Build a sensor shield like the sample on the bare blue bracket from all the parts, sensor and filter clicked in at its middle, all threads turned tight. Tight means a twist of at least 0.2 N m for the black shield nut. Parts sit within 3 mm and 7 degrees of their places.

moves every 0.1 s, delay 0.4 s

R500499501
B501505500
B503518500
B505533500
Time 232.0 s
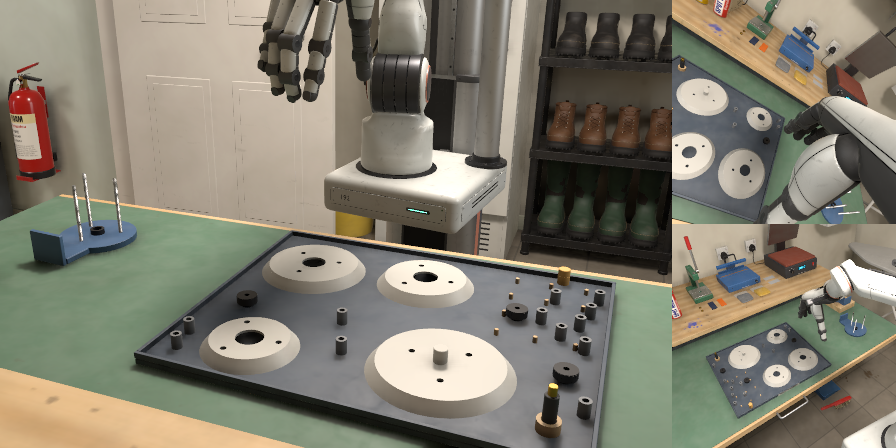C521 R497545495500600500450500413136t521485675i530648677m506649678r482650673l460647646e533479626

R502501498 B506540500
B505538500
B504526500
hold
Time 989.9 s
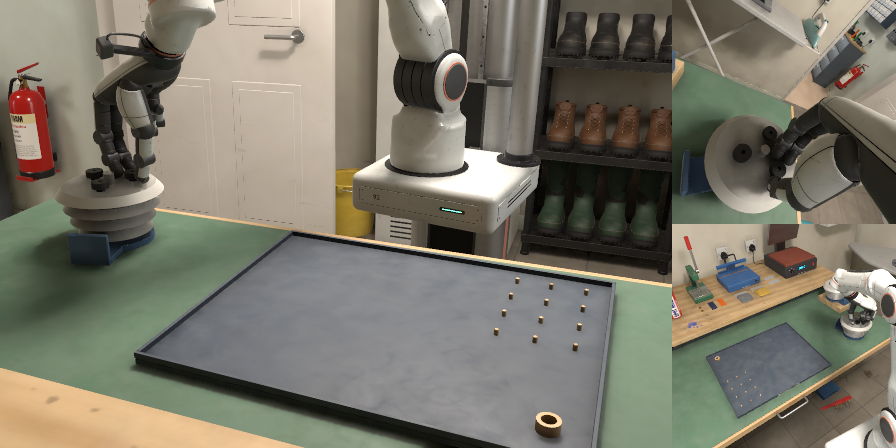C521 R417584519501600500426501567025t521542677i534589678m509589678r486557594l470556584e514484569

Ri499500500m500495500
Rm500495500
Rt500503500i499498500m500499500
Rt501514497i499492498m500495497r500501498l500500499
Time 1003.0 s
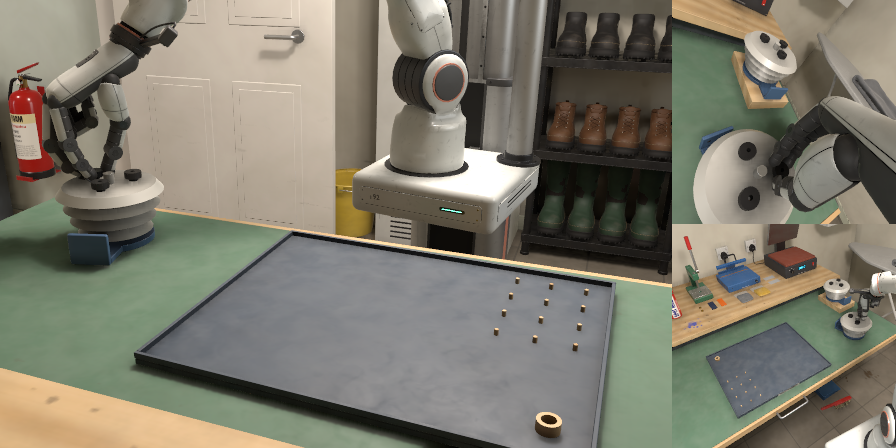C521 R402584518501600499408501462011t515546676i534573677m509583678r486561579l469559572e514480582

Rt518528491i496489495
hold
hold
Rt514522494i497490496m500485493
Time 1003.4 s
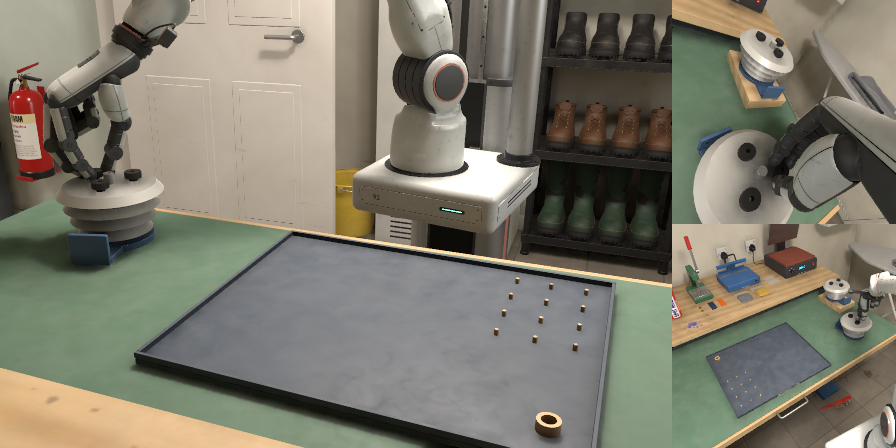C521 R402584518501600499408500462011t515546675i534574677m508583678r486561579l469559572e514480582

Rt506509498i499496499m500494498
Rt500499500i500501500m500501500
hold
Rt501499500i500502500m500502500
R500499501t501498500i500502500m500502500
Rt502496500i500507500m500505500r500499501l500499501
Rt504491500i502518500m500509499r500499505l501498505
Rt505494501i502521501m501507500r500498505l501496506
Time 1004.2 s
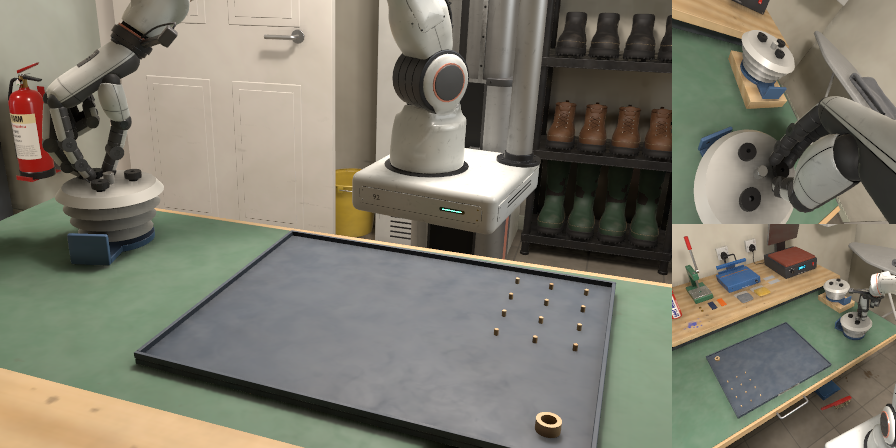C521 R402584518501600499407501462015t515544676i534576677m508585679r486561579l469559572e514480582

Rt504498501i499511501r500498510l501498507
Rt502503500i498502500m501500500r500499506
Rt501503500i498497500r500500505l501500503
R501498500t501502500r500500503l500500502
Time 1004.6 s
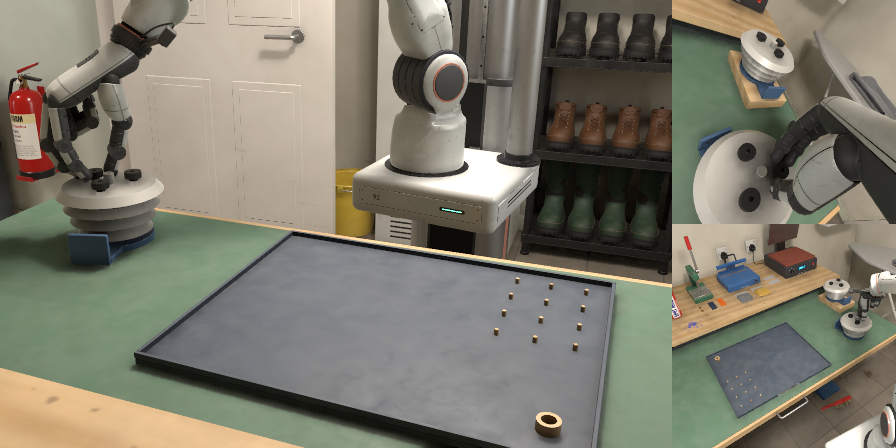C521 R402584518501600499407501463031t518537676i535588677m508592678r486559582l469558575e514480582

R501498500500495500500r500500503l500500502
R501499501500488500500r500500503l500500503
R501500502500484500500r500499502
R500499501500482500500
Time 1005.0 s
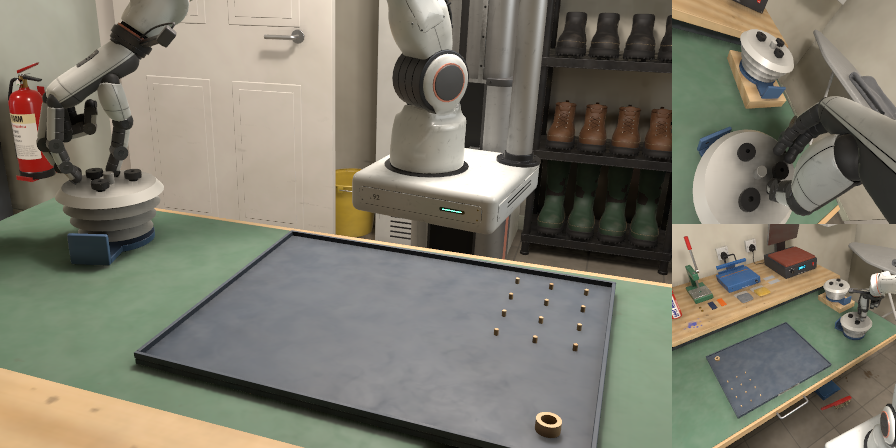C521 R402584518501600499407501463034t521539676i534594678m509594678r486558590l470556581e514480582

R500499501499480500500l501500501
R500500501499478500500
R500500501499477500500
R500499500499476500500
